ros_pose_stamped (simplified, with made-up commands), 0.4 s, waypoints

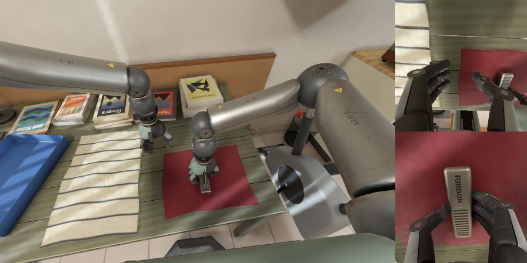R 425 -68 23, 0 -1 -100, -4 100 -1, 37, tips 0 -28 144, 23 26 146, 0 26 146, -23 26 146. L 532 105 121, 1 0 -100, 2 -100 0, 42, tips 0 31 145, 23 -29 147, 0 -29 147, -23 -29 147. Base. Camera 147 -22 659, 63 -6 -77, -10 -99 -1
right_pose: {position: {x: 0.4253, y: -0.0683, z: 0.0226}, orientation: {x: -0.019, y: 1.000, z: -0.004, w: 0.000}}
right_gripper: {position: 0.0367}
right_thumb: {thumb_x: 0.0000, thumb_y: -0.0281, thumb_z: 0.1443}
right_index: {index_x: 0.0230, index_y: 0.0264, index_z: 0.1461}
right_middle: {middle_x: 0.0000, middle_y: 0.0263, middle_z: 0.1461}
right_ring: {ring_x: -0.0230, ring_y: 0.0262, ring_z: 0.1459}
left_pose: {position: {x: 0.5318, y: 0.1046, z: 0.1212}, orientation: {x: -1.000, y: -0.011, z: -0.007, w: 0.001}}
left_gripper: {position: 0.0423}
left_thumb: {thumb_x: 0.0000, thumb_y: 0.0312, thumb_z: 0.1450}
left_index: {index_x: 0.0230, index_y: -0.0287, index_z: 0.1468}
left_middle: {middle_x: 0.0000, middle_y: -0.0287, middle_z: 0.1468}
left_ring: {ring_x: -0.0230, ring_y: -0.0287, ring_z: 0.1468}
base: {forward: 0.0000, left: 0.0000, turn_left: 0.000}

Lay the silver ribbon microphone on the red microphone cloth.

right_pose: {position: {x: 0.4249, y: -0.0685, z: 0.0223}, orientation: {x: -0.019, y: 1.000, z: -0.004, w: 0.001}}
right_gripper: {position: 0.0403}
right_thumb: {thumb_x: 0.0000, thumb_y: -0.0291, thumb_z: 0.1443}
right_index: {index_x: 0.0230, index_y: 0.0287, index_z: 0.1463}
right_middle: {middle_x: 0.0000, middle_y: 0.0286, middle_z: 0.1463}
right_ring: {ring_x: -0.0230, ring_y: 0.0286, ring_z: 0.1461}
left_pose: {position: {x: 0.5317, y: 0.1046, z: 0.1212}, orientation: {x: -1.000, y: -0.011, z: -0.007, w: 0.001}}
left_gripper: {position: 0.0419}
left_thumb: {thumb_x: 0.0000, thumb_y: 0.0313, thumb_z: 0.1452}
left_index: {index_x: 0.0230, index_y: -0.0286, index_z: 0.1470}
left_middle: {middle_x: 0.0000, middle_y: -0.0286, middle_z: 0.1470}
left_ring: {ring_x: -0.0230, ring_y: -0.0286, ring_z: 0.1470}
base: {forward: -0.0002, left: 0.0001, turn_left: 0.000}
